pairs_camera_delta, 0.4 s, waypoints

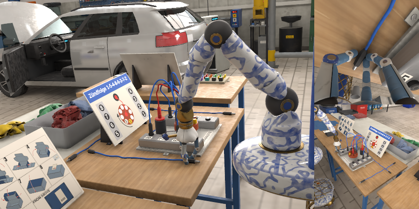R 136 228 1446, 11 92 37, 39 -38 84, 16, tips 0 -33 146, 6 3 148, -7 3 148. Base. Camera 1496, -9 -95 -30

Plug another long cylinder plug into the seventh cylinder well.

position x=+2 y=+5 z=+5 rotation rx=+1.2 ry=+0.2 rz=-0.6 grip=-1 thumb thumb_x=+0 thumb_y=+16 thumb_z=-5 index index_x=-22 index_y=-12 index_z=-16 middle middle_x=+22 middle_y=-12 middle_z=-16 | base forward=+0 left=+0 turn_left=+0.0
